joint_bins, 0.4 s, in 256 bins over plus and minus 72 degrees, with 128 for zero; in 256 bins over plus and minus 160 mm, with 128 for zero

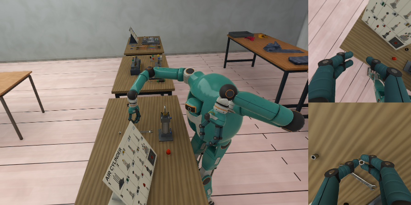R joints 85 61 -81 93 -89 77 29, 499 -238 49, 1 -1 -100, -94 -35 0, 2, tips 0 -9 144, 12 10 146, -12 9 145. L joints 131 120 -89 127 -78 93 -47, 332 422 336, 42 8 -91, 16 -99 -2, 30, tips 0 24 146, 12 -23 147, -12 -23 147. Torso joints 481. Base. Camera 778 973 940, -30 -81 -51, -93 36 -3

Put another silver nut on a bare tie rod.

137 135 130 151 121 125 119 0 128 127 128 128 129 128 128 128 128 128 128 128 128 128 128 128 61 128 128 128 128 128 128 128 128 128 128 128 128 128
